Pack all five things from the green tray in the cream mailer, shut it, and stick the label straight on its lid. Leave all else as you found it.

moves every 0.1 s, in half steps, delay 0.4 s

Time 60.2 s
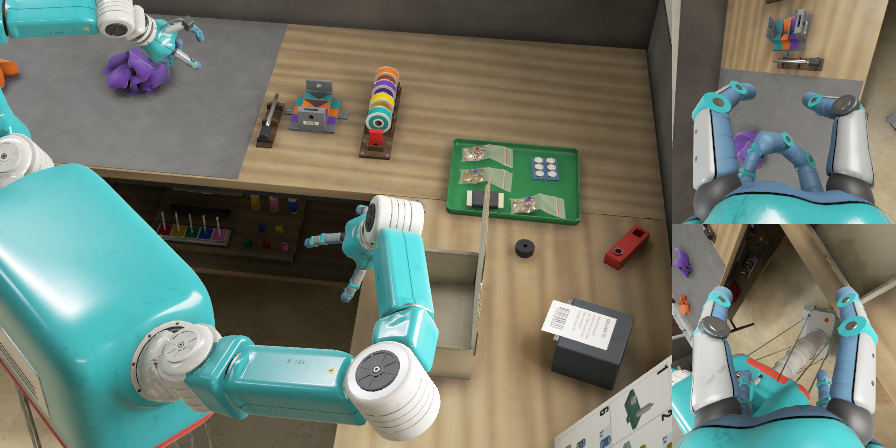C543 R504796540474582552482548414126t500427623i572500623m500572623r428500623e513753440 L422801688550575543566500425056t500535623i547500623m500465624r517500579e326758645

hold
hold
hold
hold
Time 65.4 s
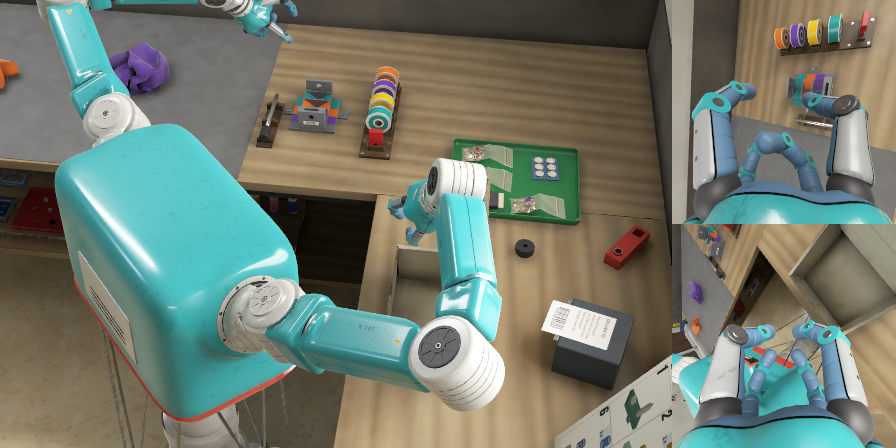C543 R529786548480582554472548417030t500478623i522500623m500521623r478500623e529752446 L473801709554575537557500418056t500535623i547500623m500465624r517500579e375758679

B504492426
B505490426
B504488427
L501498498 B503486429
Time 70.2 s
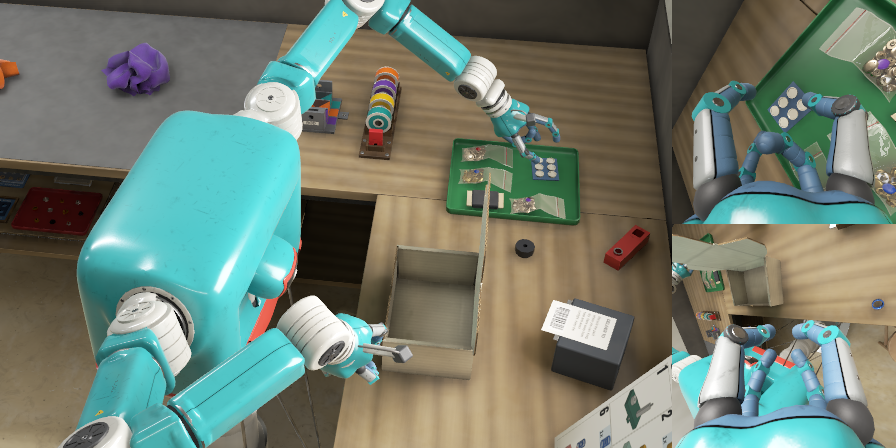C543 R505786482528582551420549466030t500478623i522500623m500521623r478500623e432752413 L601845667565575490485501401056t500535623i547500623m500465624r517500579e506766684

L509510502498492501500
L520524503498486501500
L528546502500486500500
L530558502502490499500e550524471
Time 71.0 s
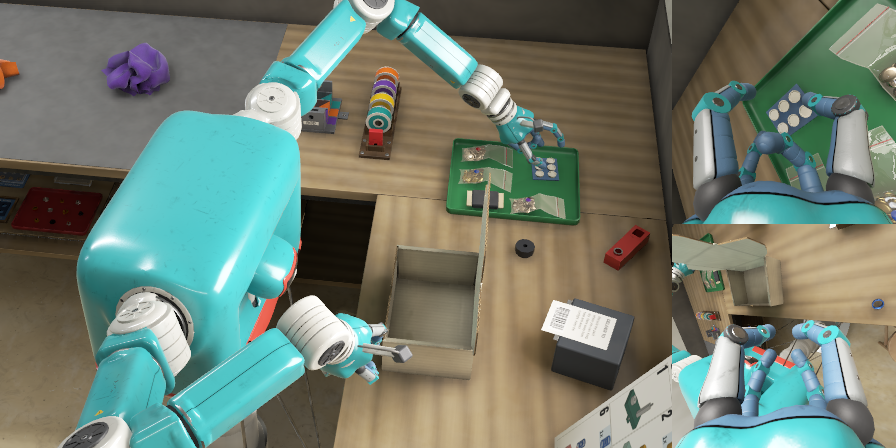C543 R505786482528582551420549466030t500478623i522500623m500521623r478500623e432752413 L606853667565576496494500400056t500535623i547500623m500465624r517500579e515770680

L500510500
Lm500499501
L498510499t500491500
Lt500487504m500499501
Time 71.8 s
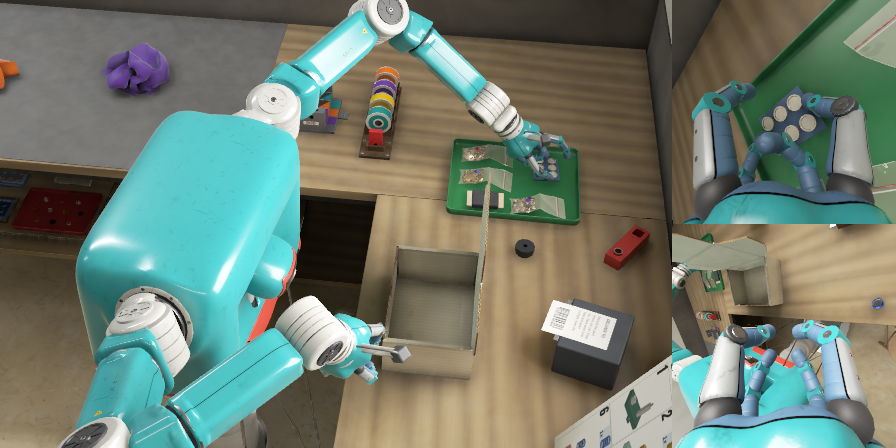C543 R505786482528582551420549466030t500478623i522500623m500521623r478500623e432752413 L608858667566575497496500400052t500531624i547500623m500465622r517500579e517773678

Lt500474489
Lt500471484
Lt500470479
hold
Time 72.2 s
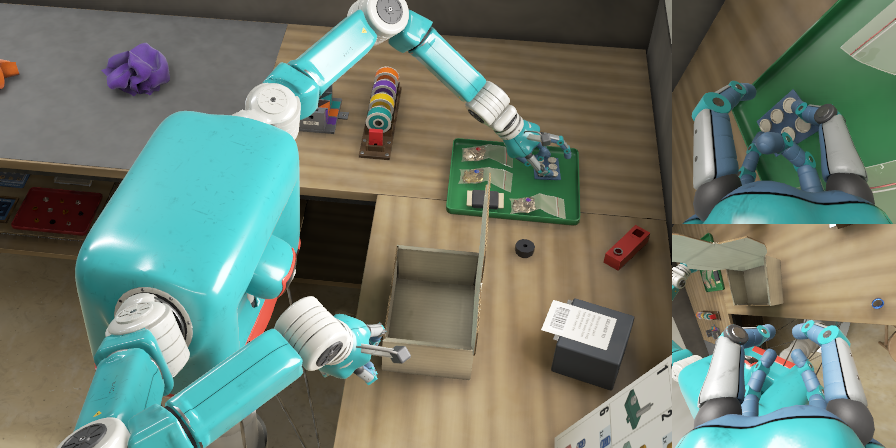C543 R505786482528581551420549466030t500478623i522500623m500521623r478500623e432752413 L609857666566575497495500400045t500516625i547500623m500458627r517500579e517773678

hold
hold
L494488502
L492464502
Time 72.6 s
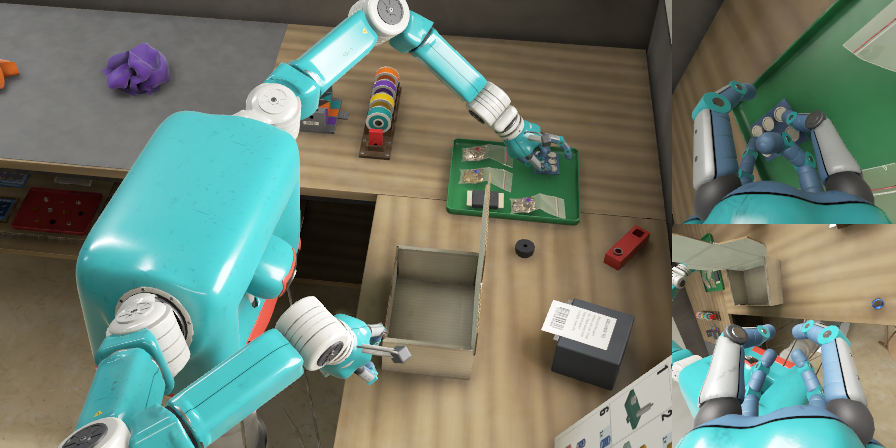C543 R505786482528582551420549466030t500478623i522500623m500521623r478500623e432752413 L609858667566575498495501400045t500502620i547500623m500444626r517500579e518773678

L490430501e464474521
L484412501e451470526
L484422501
L489446499
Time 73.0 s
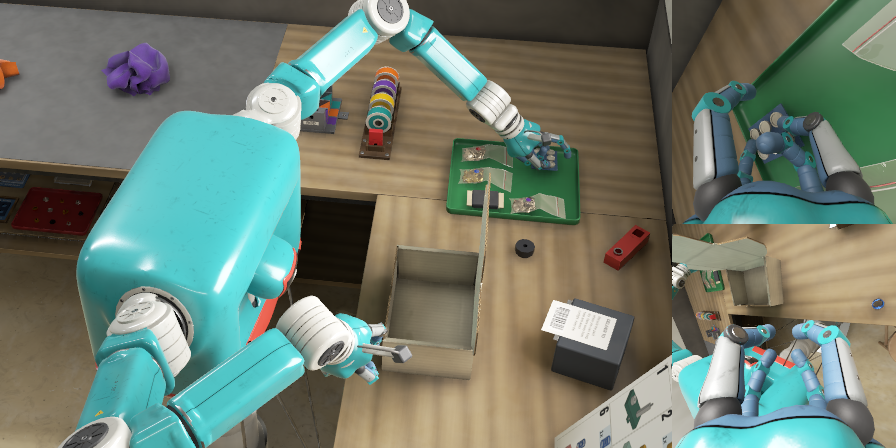C543 R505786482527582551420549465030t500478623i522500623m500521623r478500623e432752414 L608855667565576497495500400044t500498617i547500623m500441626r517500579e516771678

L496474499500500500500
L498490501
hold
hold
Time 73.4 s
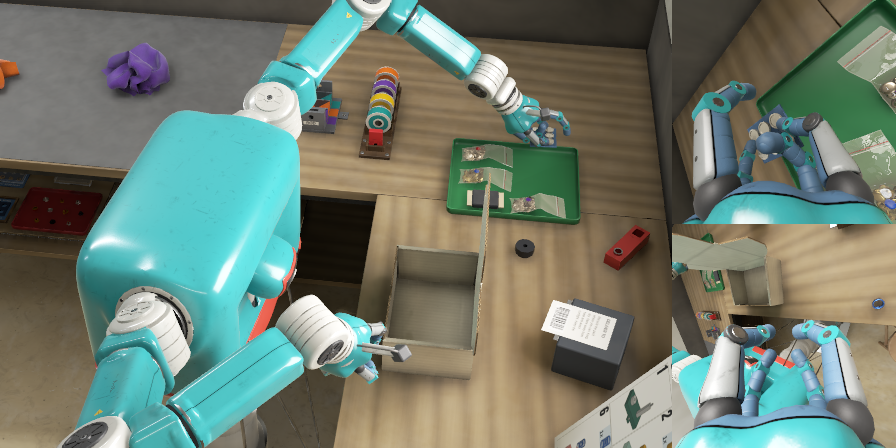C543 R505786482528582551420549465030t500478623i522500623m500521623r478500623e432752414 L605840667565576497495500400044t500498617i547500623m500440626r517500579e508766683

L478488488499510498500
L453478474499520498500
L431476462498528499500
L419484450498534501500
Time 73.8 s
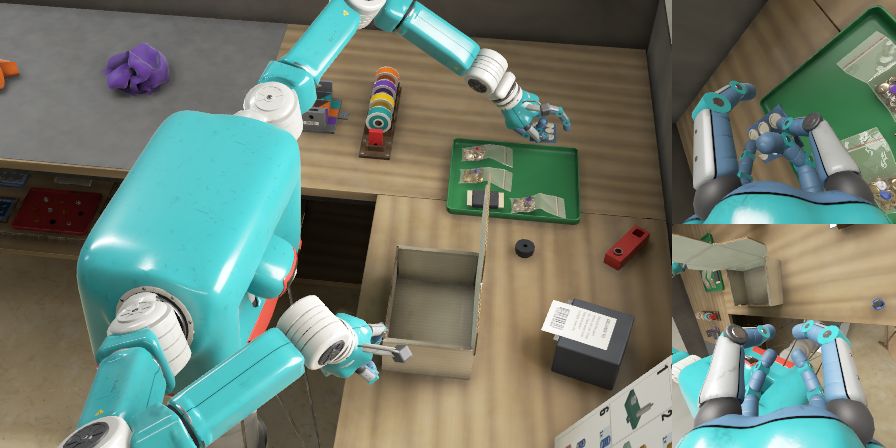C543 R505786482528582551420549466030t500478623i522500623m500521623r478500623e432752413 L605839667565576497495500400044t500498617i547500623m500440626r517500579e507765683

L417490445498538501500
L421492442498538499500
L425494441498538499500
L428494439498540499500
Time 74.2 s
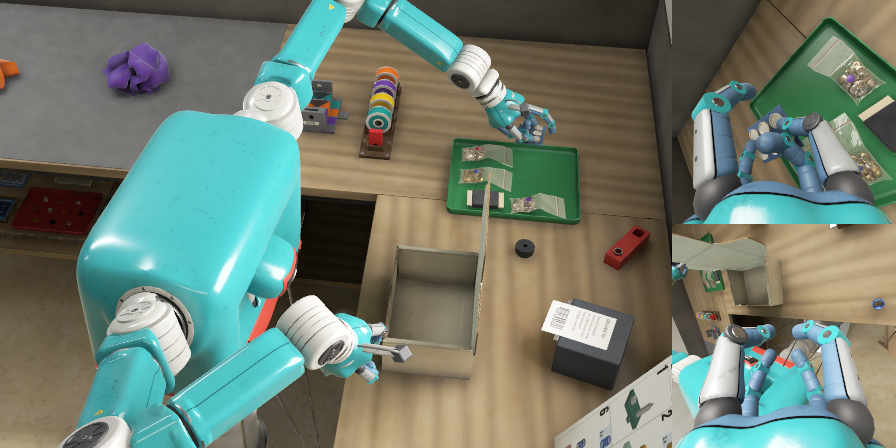C543 R505786482528582551420549466030t500478623i522500623m500521623r478500623e432752413 L592835659564575484476499403044t500498617i547500623m500440626r517500579e496764688

L432494438498540499500
L434494438498538499500
L438494437498538501500e481508506
L441494434498540501500e487510506
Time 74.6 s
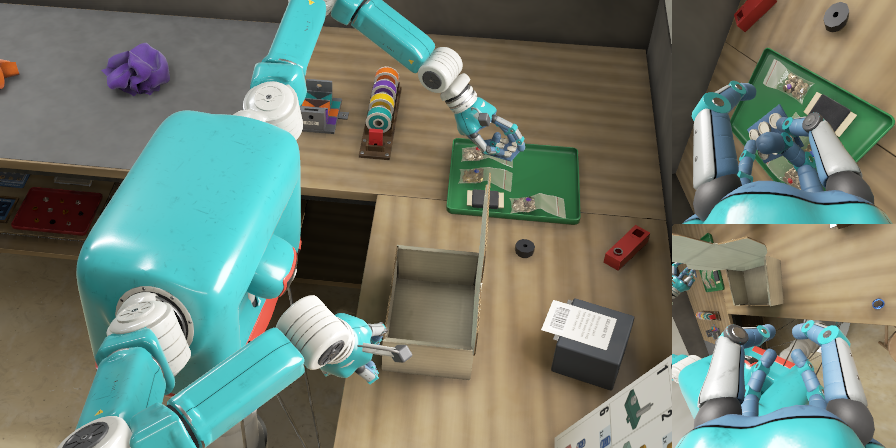C543 R505786482528582551420549466030t500478623i522500623m500521623r478500623e432752413 L576834646558574465450499414044t500498617i547500623m500440626r517500579e485764692

L444494429498540499500
L444496429498538499500
L447496426498538499500
L451494423498538499500
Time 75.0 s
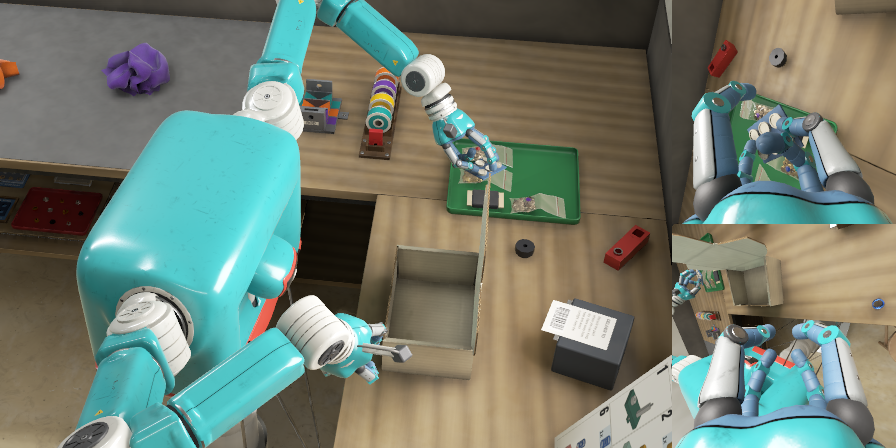C543 R505786482528582551420549466030t500478623i522500623m500521623r478500623e432752413 L562833632546573449427498431044t500498617i547500623m500440626r517500579e480766693

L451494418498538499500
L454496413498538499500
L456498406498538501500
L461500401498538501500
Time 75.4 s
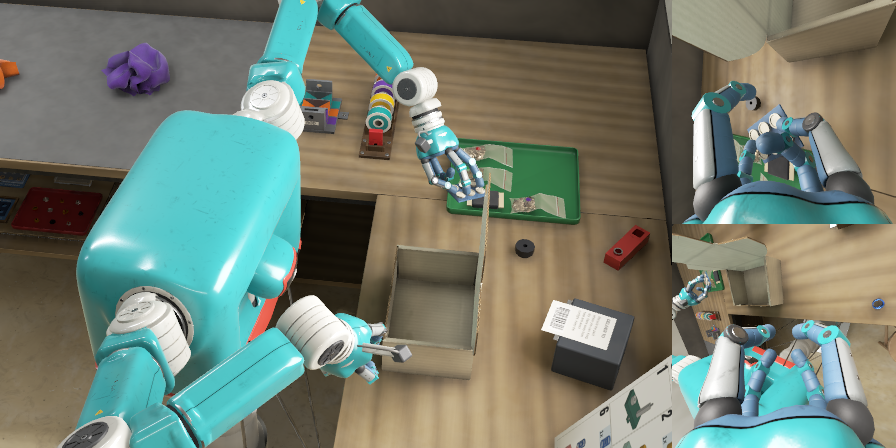C543 R505786482528582551420549466030t500478623i522500623m500521623r478500623e432752413 L550833615531572437411498454044t500498617i547500623m500440626r517500579e484765692

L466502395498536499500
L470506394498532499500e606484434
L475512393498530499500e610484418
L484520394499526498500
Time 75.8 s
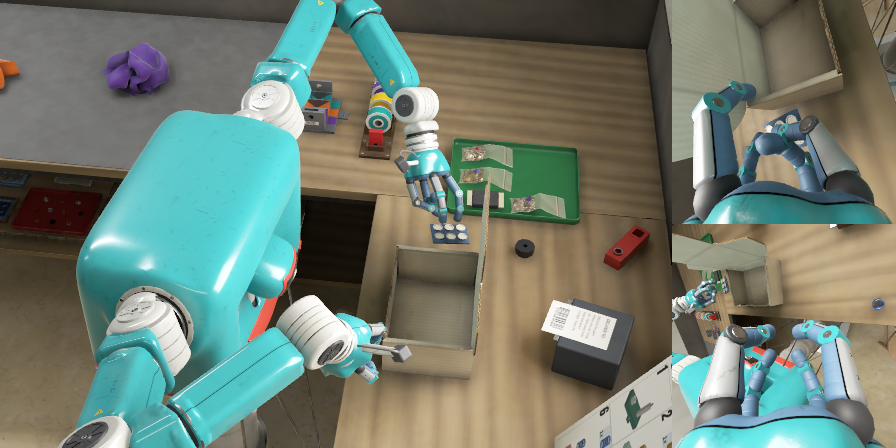C543 R505786482528582551420549466030t500478623i522500623m500521623r478500623e432752413 L541833595512571430402498481008t500489610i547500623m500468626r517500577e499763687

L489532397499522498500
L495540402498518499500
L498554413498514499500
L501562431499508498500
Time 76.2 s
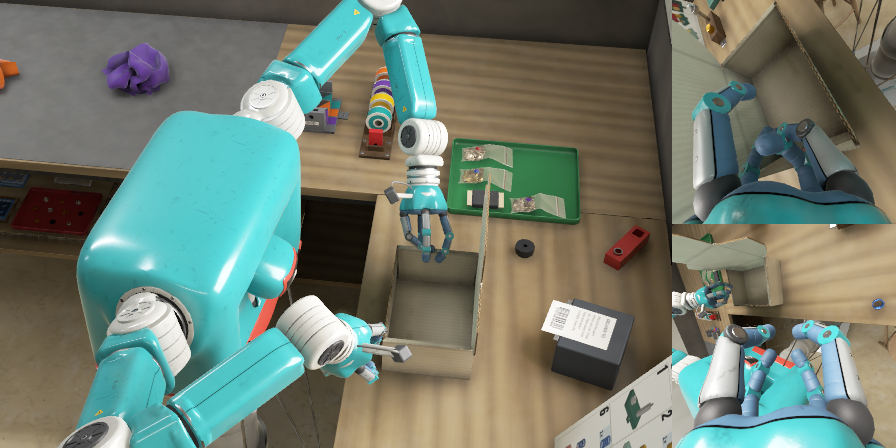C543 R505786482528582551420549466030t500478623i522500623m500521623r478500623e432752413 L535836572497570429400499504000t500486606i547500623m500473625r517500578e522760670

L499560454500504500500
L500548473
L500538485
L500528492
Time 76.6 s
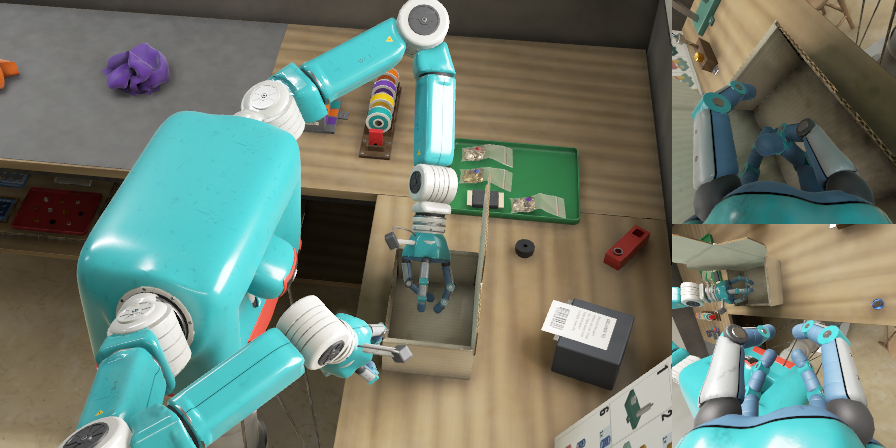C543 R505786482528582551420549466030t500478623i522500623m500521623r478500623e432752414 L535847554490570429401500514000t500486606i547500623m500473625r518500577e538763646

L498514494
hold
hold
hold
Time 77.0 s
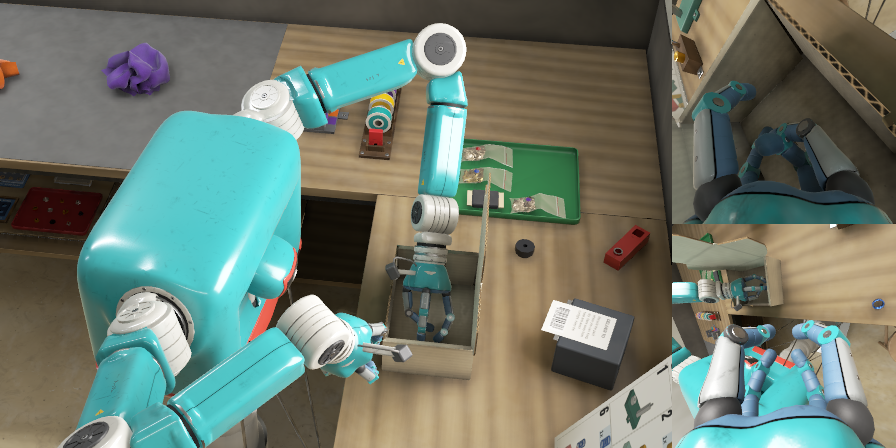C543 R505786482528582551420549466030t500478623i522500623m500521623r478500623e432752414 L535856549489569429401500515000t500486606i547500623m500473625r518500577e543766636

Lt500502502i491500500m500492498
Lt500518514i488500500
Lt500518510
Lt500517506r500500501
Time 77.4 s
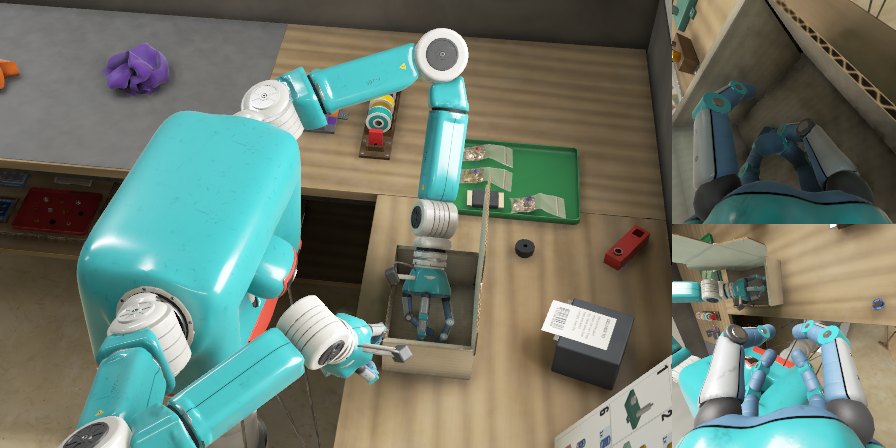C543 R505786482528582551420549466030t500478623i522500623m500521623r478500623e432752414 L535857549489570429401500515000t500486606i547500623m500473625r518500577e543766634

Lt500516503
Lt500517503
Lt500519504
Lt500523505
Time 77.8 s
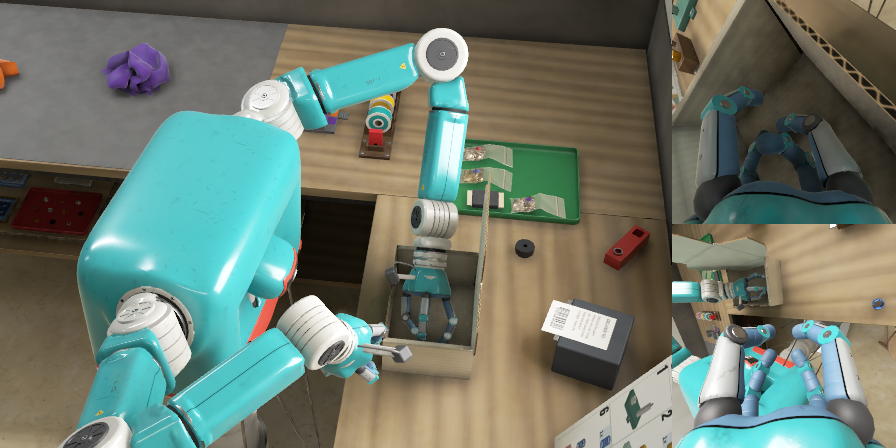C543 R505786482528582551420549466030t500478623i522500623m500521623r478500623e432752414 L535857549489570429401500515023t500502617i536500623m500466623r517500579e543766634

hold
hold
hold
Lt500502500
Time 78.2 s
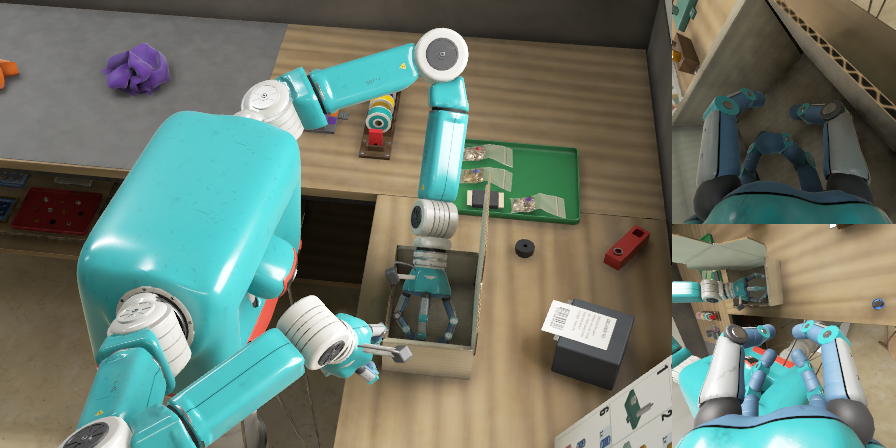C543 R505786482528582551420549466030t500478623i522500623m500521623r478500623e432752414 L535857549489570429401500515044t500523621i535500623m500466623r517500579e543766634

hold
Lt500502499
L499498502t500501499
hold
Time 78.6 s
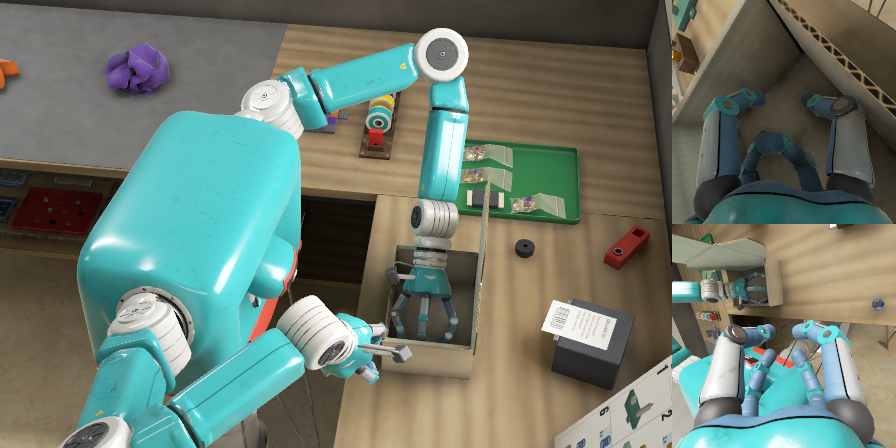C543 R505786482528582551420549466030t500478623i522500623m500521623r478500623e432752414 L535857549489570429401500515055t500534624i535500623m500466623r517500579e543766634

hold
Lt500499501
hold
hold
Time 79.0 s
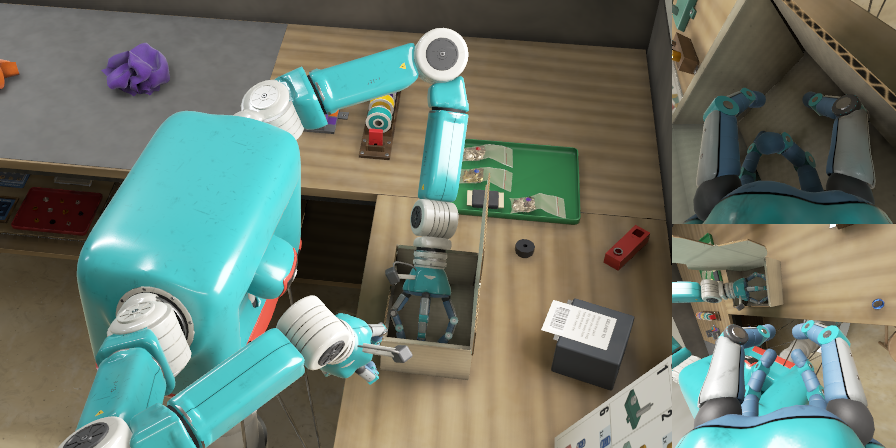C543 R505786482528582551420549466030t500478623i522500623m500521623r478500623e432752414 L535857549489570429401500515056t500535623i535500623m500466623r517500579e543766635

L500474506500504500500
L500448515500510500500e480534589
L503428532499512498500e466532606
L501418548500514500500e456514600
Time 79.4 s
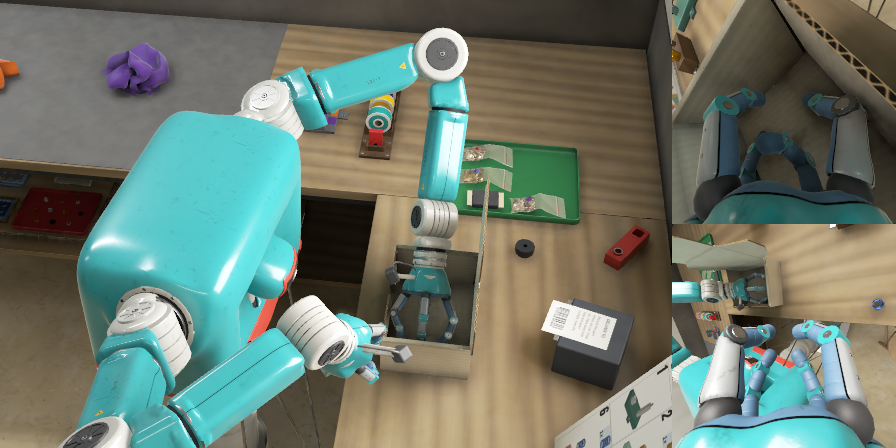C543 R505786482528582551420549466030t500478623i522500623m500521623r478500623e432752414 L535857549489570429401500515056t500535623i535500623m500466623r517500579e543766635

L504422563502512499500
L501434577502510499500
L505456590502506499500
L507472598
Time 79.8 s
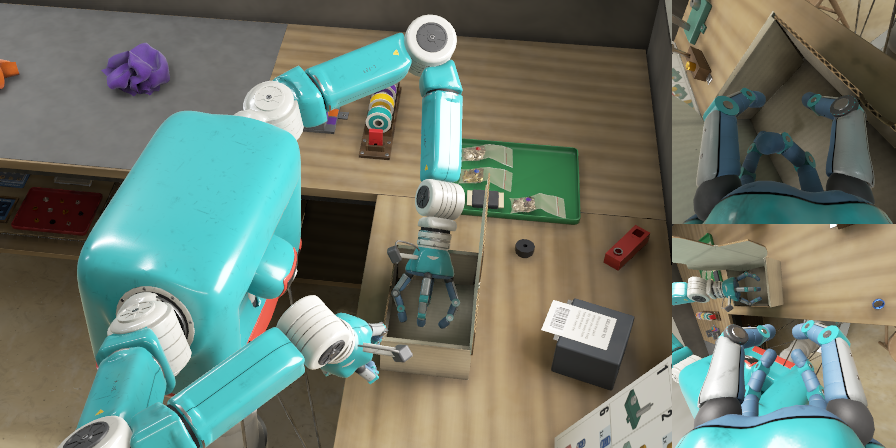C543 R505786482528582551420549466030t500478623i522500623m500521623r478500623e432752413 L535844555484570430403500523055t500534624i535500623m500466623r517500579e536771655

L512488599502498501500
L516502599502496501500
L522514598502492499500
L529522594502488499500
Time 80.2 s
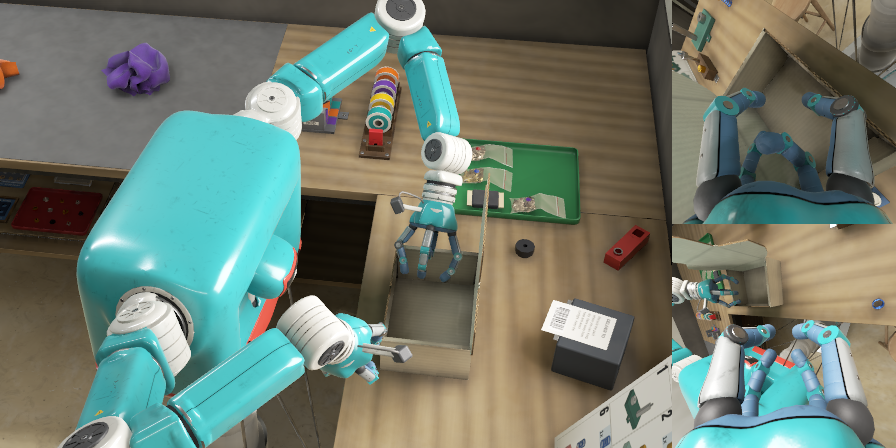C543 R505786482528582551420549466030t500478623i522500623m500521623r478500623e432752413 L537834574481571432404501527055t500534624i535500623m500466623r517500579e522769673

L537532585504486499500
L543538571504484499500
L534538540502484499500e502506499
L523534514502488499500e513508494
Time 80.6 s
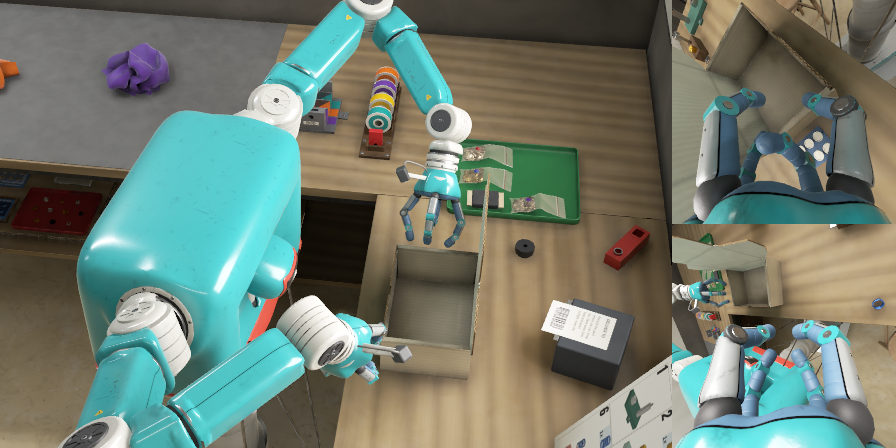C543 R505786482528582551420549466030t500478623i522500623m500521623r478500623e432752413 L541836595485572432402500522055t500534624i535500623m500466623r517500579e509769683

L511520501e511504495
hold
hold
hold
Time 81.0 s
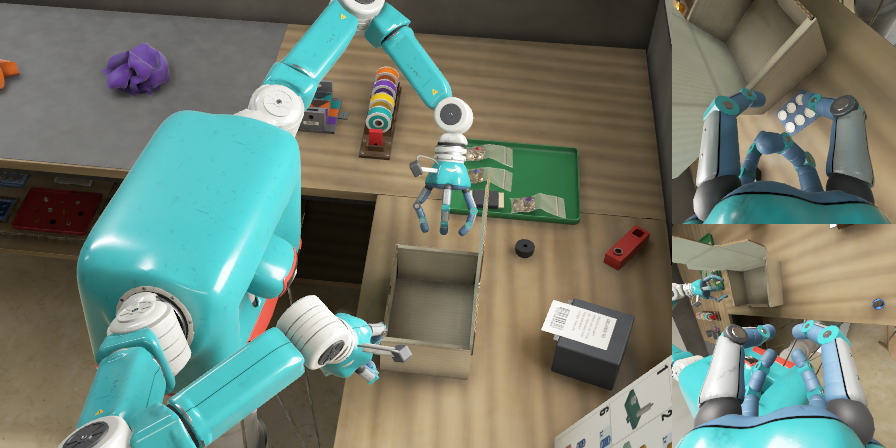C543 R505786482528582551420549466030t500478623i522500623m500521623r478500623e432752413 L549844605492573432401500511055t500534624i535500623m500466623r517500579e507770685

L498518494
L499540488
L497554484
L497554482
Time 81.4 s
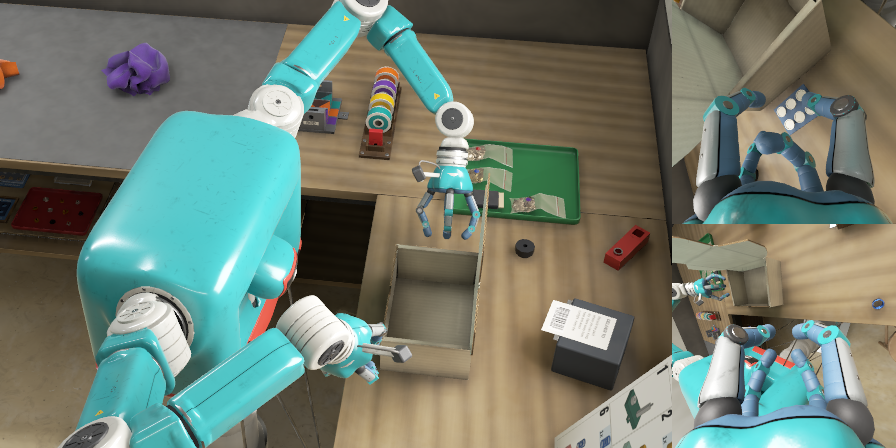C543 R505786482528582551420549466030t500478623i522500623m500521623r478500623e432752414 L550845605493573432401500511055t500534624i535500623m500466623r517500579e508770684

L496542485
L497526490
L499510496
L498504499m500499501
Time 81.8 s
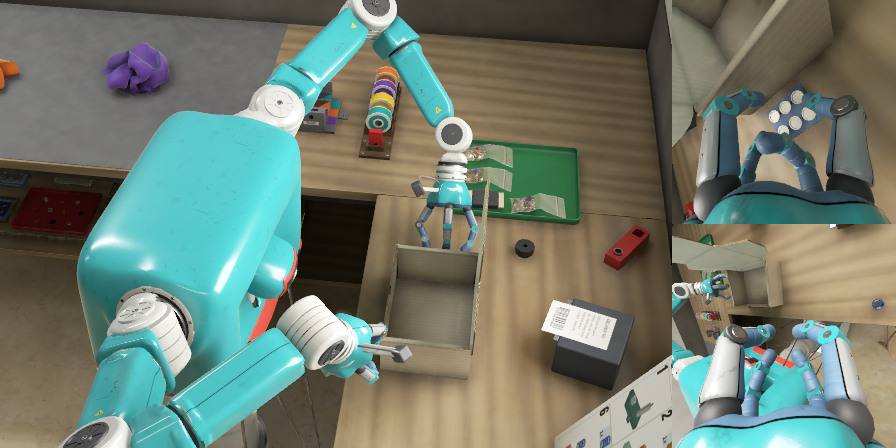C543 R505786482528582551420549466030t500478623i522500623m500521623r478500623e432752414 L549856601493573432401500511055t500534624i535500623m500466623r517500579e513776682

Lt500500499m500498501
Lm500497502
Lt500491499m500508502
Lt500482501m500509502
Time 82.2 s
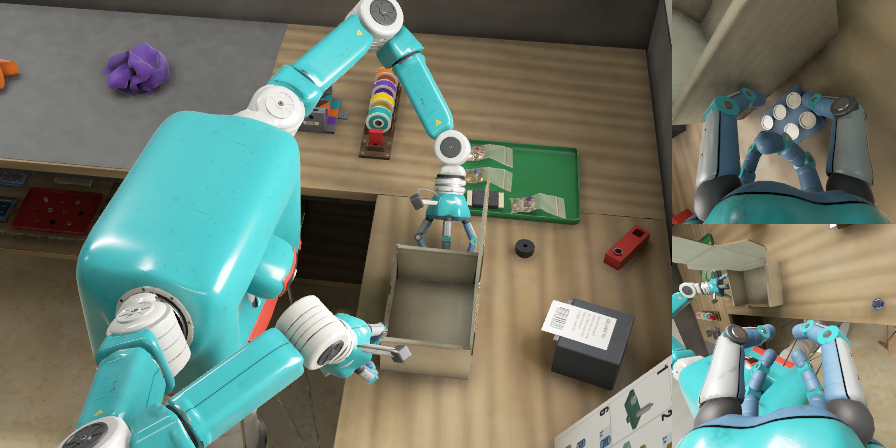C543 R505786482528582551420549466030t500478623i522500623m500521623r478500623e432752413 L549859600493573432401501510056t500535624i535500623m500466622r517500579e515778681

hold
Lm499510500
Lt500487498m499513499
Lt500489498m499514498
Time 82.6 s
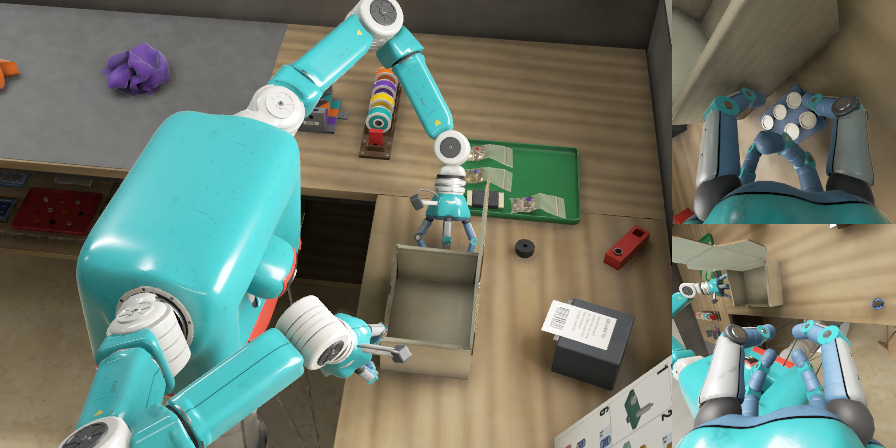C543 R505786482528582551420549466030t500478623i522500623m500521623r478500623e432752413 L549859600494573432401501510054t500533624i535500623m500465624r517500579e515777681

Lm499514498
hold
hold
hold
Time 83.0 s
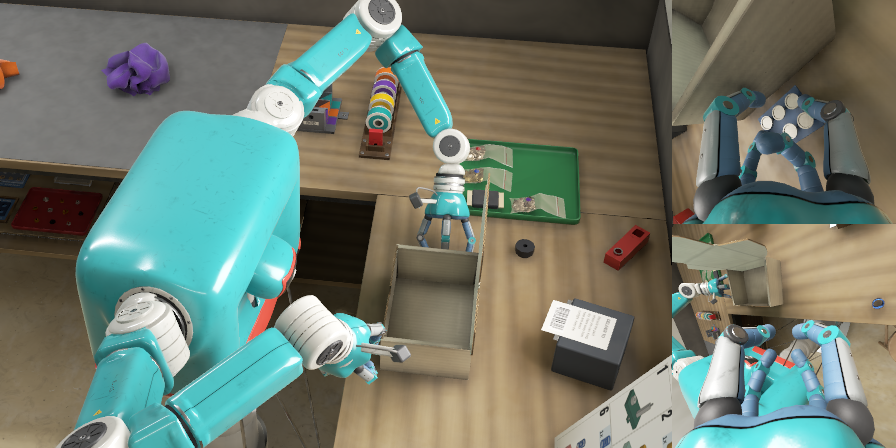C543 R505786482528582551420549466030t500478623i522500623m500521623r478500623e432752413 L549858600493573432401500511052t500529627i535500623m500464626r517500579e515777681

hold
L499506498
L499492498e493506506
L500474500e486500510
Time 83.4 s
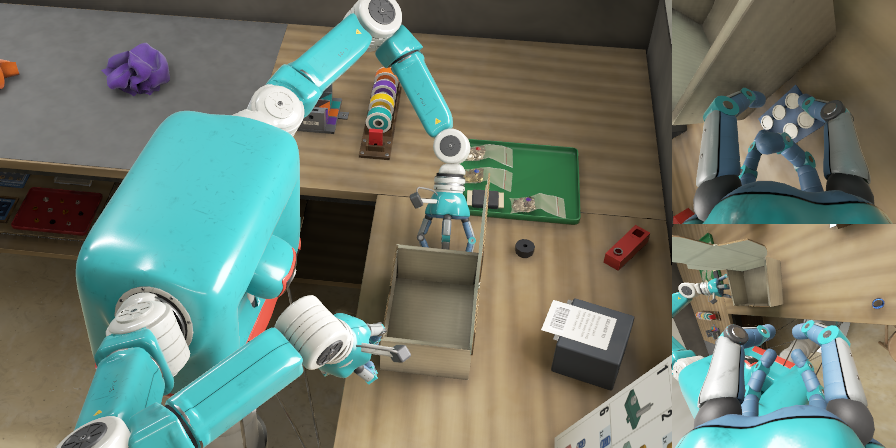C543 R505786482528582551420549466030t500478623i522500623m500521623r478500623e432752413 L549858600493573432401500511052t500530627i535500623m500465626r517500579e515777681

L499450504
L501432510m500511499
L501426510
L501428512t500494498m500511500
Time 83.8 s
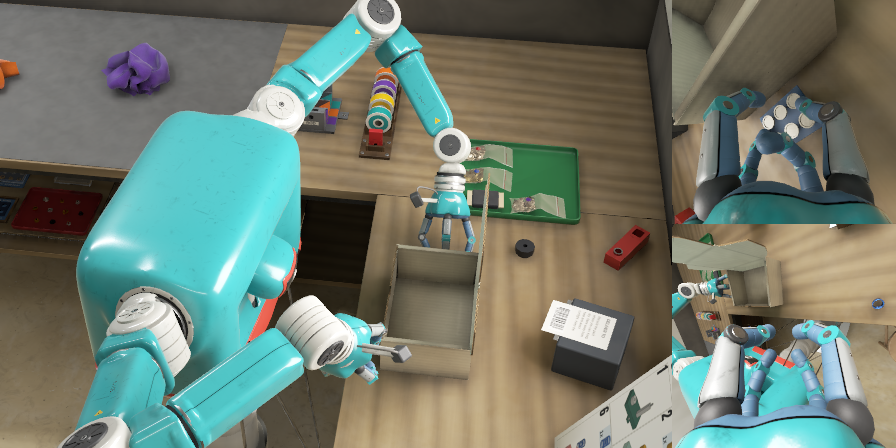C543 R505786482528582551420549466030t500478623i522500623m500521623r478500623e432752413 L549857600493573432401500511046t500525626i535500623m500466626r517500579e513778682

L501442510
L500460506m500511500
L499480502
hold
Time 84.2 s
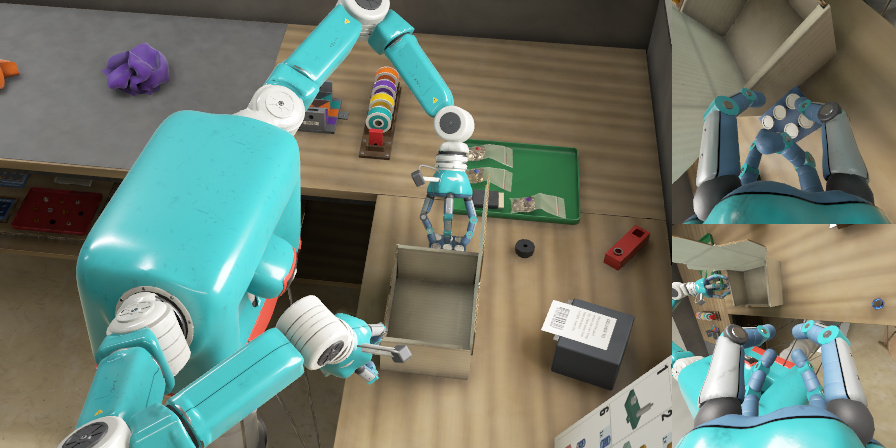C543 R505786482528582551420549466030t500478623i522500623m500521623r478500623e432752413 L549842603493573432401500511045t500525626i535500623m500466627r517500579e507771685

hold
hold
L482480501500494500500
L465462495500488500500
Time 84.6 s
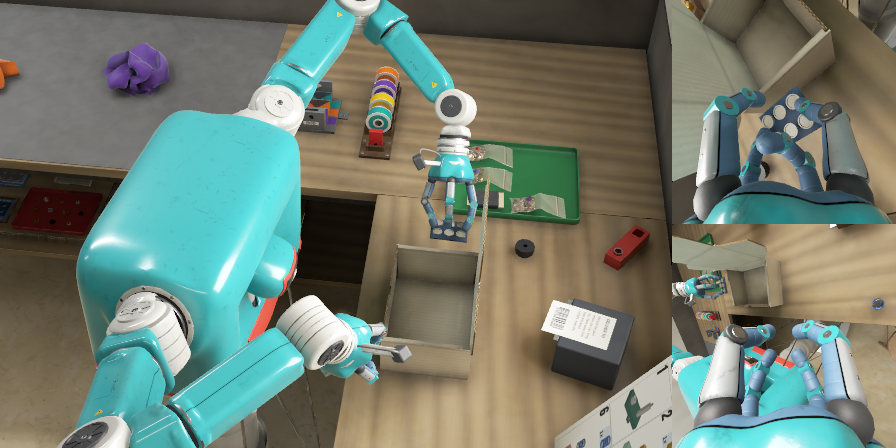C543 R505786482528582551420549466030t500478623i522500623m500521623r478500623e432752413 L549837603493573432401500511045t500525626i535500623m500467629r517500579e505769686

L458458464502482499500
L459466431502480501500
L470478409502480501500
L478490400502480499500
L485500398502480499500e584512451
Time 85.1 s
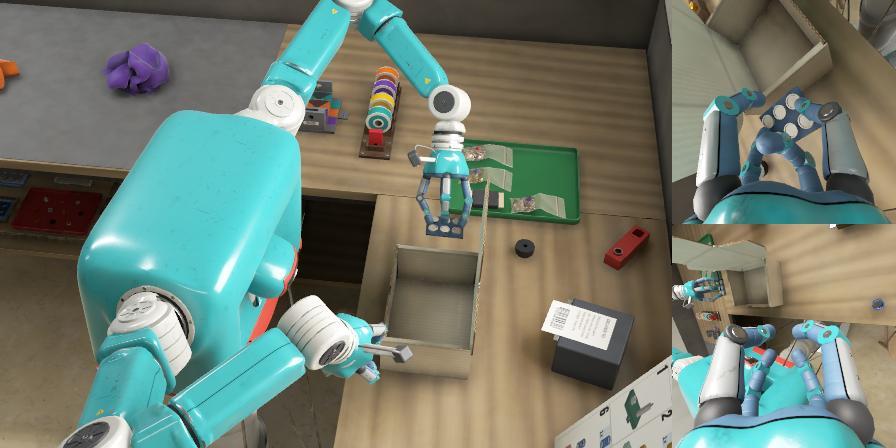C543 R505786482528582551420549466030t500478623i522500623m500521623r478500623e432752413 L545832602497574432400500505044t500525626i535500623m500467629r517500579e500766687

L490512401502480501500e594514436
L493526404502482501500
L497538409500486500500
L500554419500488500500
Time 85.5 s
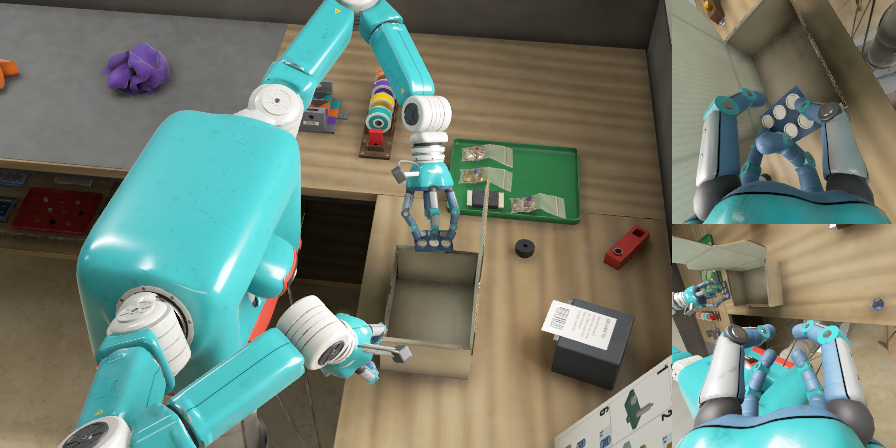C543 R505786482528582551420549466030t500478623i522500623m500521623r478500623e432752413 L539829583507575434400500490044t500525626i535500623m500467629r517500579e513768681

L503566430500488500500
L503568447500492500500
L502562464500496500500
L500550479
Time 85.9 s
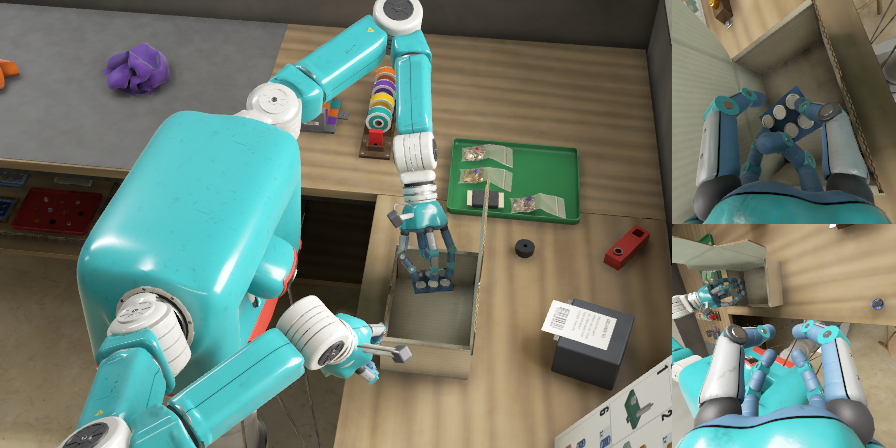C543 R505786482528582551420549466030t500478623i522500623m500521623r478500623e432752413 L538836563513576436402500480044t500525626i535500623m500467629r517500579e532777664

L499540488
L500530492e504522486
L500524494502500499500
L501512496
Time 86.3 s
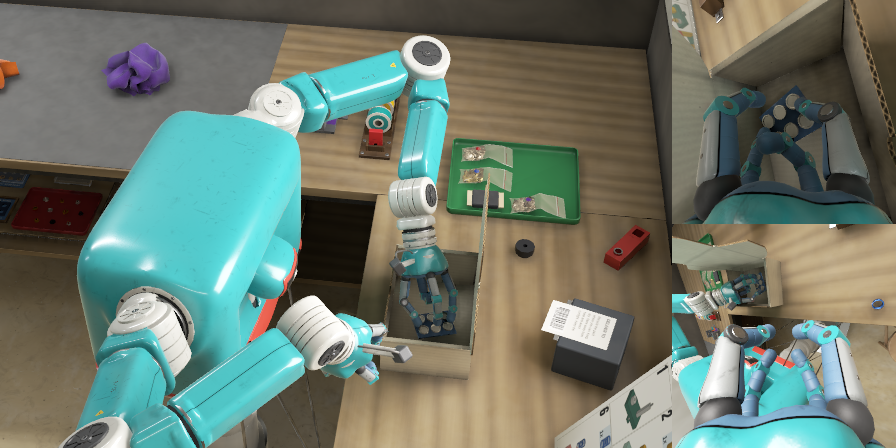C543 R505786482528582551420549466030t500478623i522500623m500521623r478500623e431752414 L539851552516576437403499475044t500525626i535500623m500467629r517500579e538791654

L498504501
hold
hold
Lt500520498i505500500m500491498
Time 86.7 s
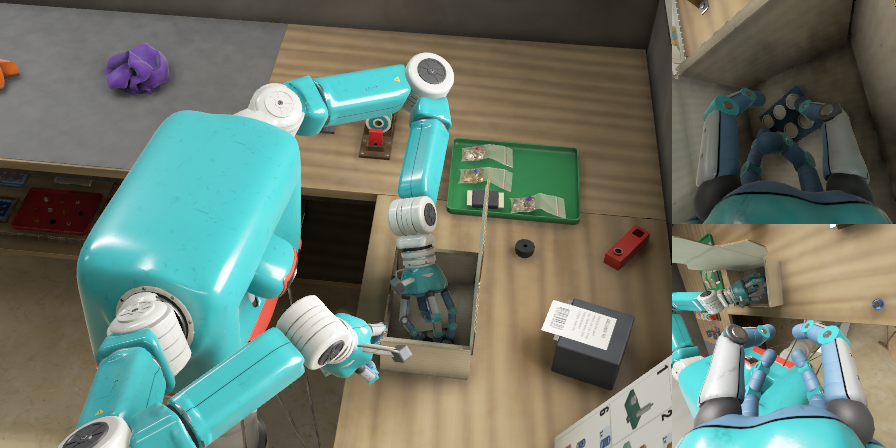C543 R505786482528582551420549466030t500478623i522500623m500521623r478500623e432752413 L539857550516576438403500475045t500525626i535500623m500467629r517500579e539795652

Lt500517497
Lt500517497m500491498
Lt500510499m500491497
Lt500503501m500492497
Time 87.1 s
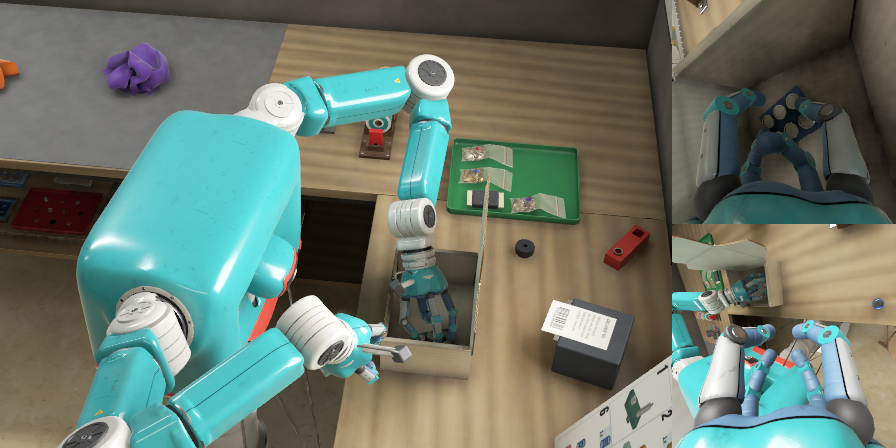C543 R505786482528582551420549466030t500478623i522500623m500521623r478500623e432752413 L539857550517576438403501475045t500525626i535500623m500467629r517500579e539795652

Lt500499502m500492496
Lt500495500m500502497
Lt500494499m500506498
Lt500495499m500507500
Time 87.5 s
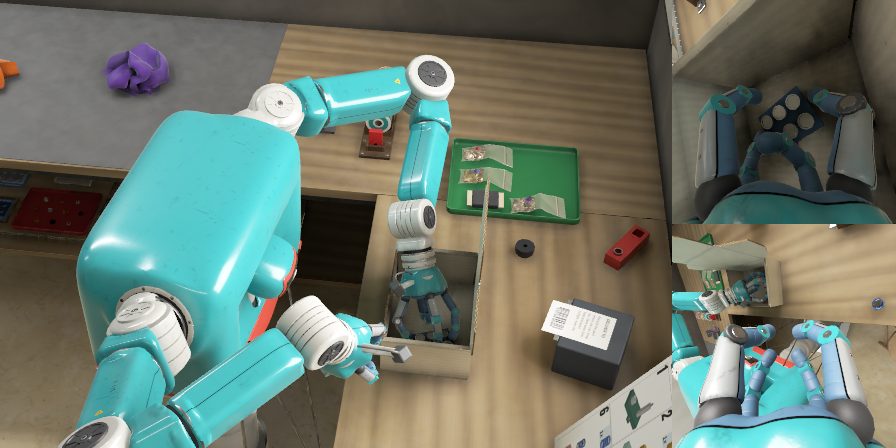C543 R505786482528582551420549466030t500478623i522500623m500521623r478500623e432752413 L539857550516577438403500475071t500544624i539500623m500460626r517500579e539795652

Lt500496499m500505500
hold
hold
L499472513
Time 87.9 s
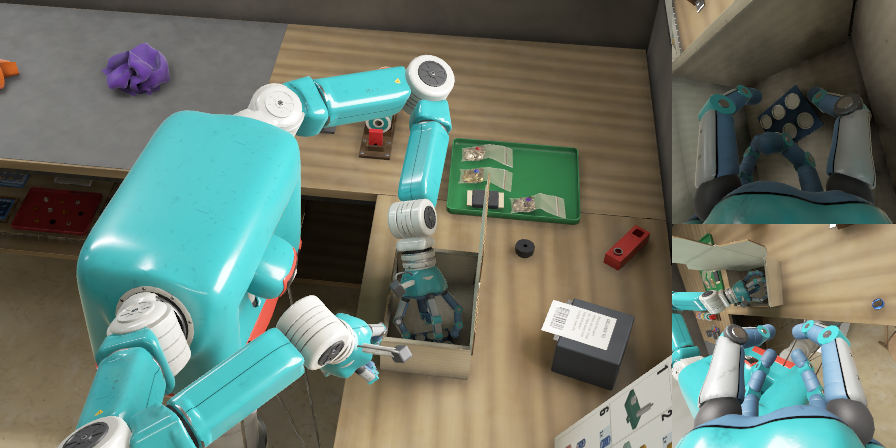C543 R505786482528582551420549466030t500478623i522500623m500521623r478500623e432752413 L539857550516577438403500475066t500540624i540500623m500460623r517500579e539795652

L500444527
L501428548
L505424567
L510430585500496500500
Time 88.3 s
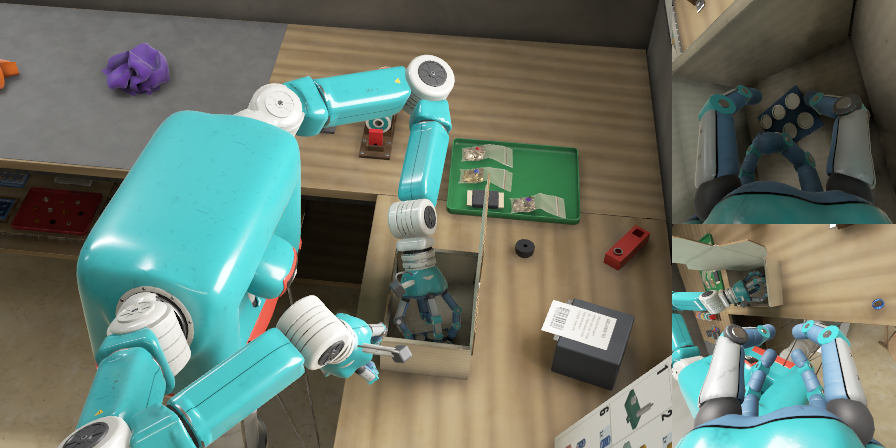C543 R505786482528582551420549466030t500478623i522500623m500521623r478500623e432752413 L539857550516577438403500475060t500537623i540500623m500463623r517500579e539793653

L512440592500494500500
L516452597500490500500
L519458601498486501500
L519466603500482500500
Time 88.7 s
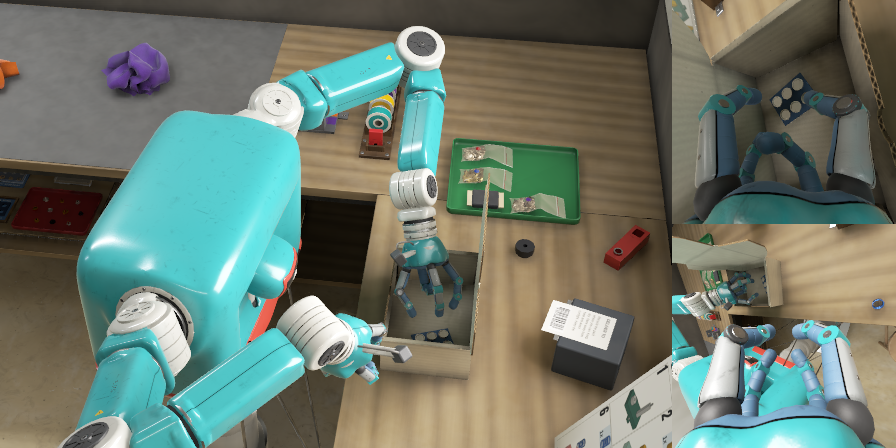C543 R505786482528582551420549466030t500478623i522500623m500521623r478500623e432752413 L540844560516577438403500475060t500537623i540500623m500463623r517500579e533782662

L522474604500478500500
L526482605500474500500
L528488604500470500500
L527494600500466500500
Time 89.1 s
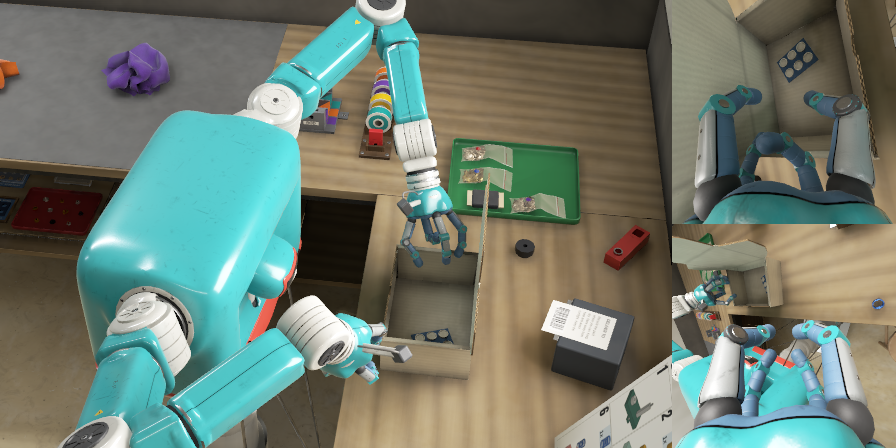C543 R505786482528582551420549466030t500478623i522500623m500521623r478500623e432752413 L544832583522576439406500466060t500537623i540500623m500463623r517500579e509767683

L527500594502464499500
L529504585502462499500
L528508577500462500500e464498506
L528512569499462498500e474502505
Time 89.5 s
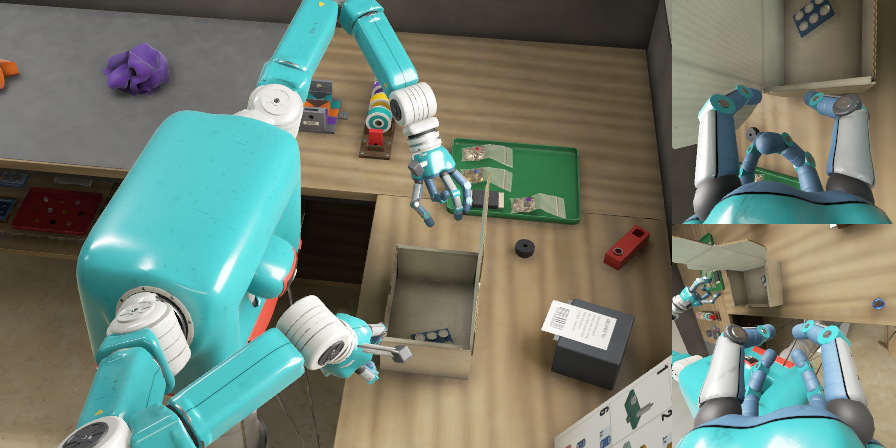C543 R505786482528582551420549466030t500478623i522500623m500521623r478500623e432752413 L550829606534576444415500448060t500537623i540500623m500463623r517500579e489762690

L526514561499462498500
L524520555500462500500
L525522551500462500500
L525524545500462500500
